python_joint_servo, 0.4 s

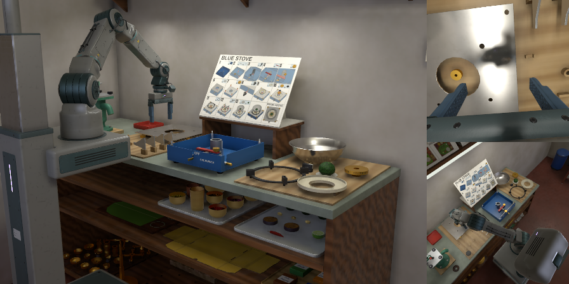R joints -34 49 -23 87 23 50 94, 608 191 108, -1 0 -100, -100 1 1, 101. Torso joints 518. Base. Camera -855 -1404 508, 73 64 -23, 66 -75 0
arm.servo_j([-0.600, 0.850, -0.408, 1.513, 0.400, 0.876, 1.638])
arm.gripper.move(0.101)
torso.move(0.518)
base.move(0.000, 0.000, 0.000)

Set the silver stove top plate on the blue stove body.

arm.servo_j([-0.605, 0.857, -0.406, 1.509, 0.400, 0.864, 1.637])
